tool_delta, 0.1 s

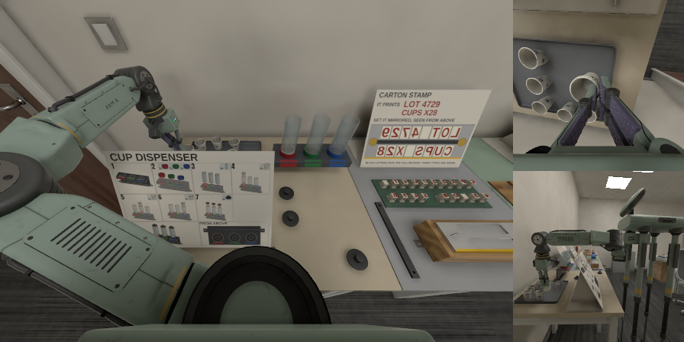R -285 439 478, 15 99 1, -99 15 -7, 3. Base. Head 0 50. Camera 555, 0 77 64, 100 0 0

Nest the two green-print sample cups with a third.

R452492489500500500497 B500500500
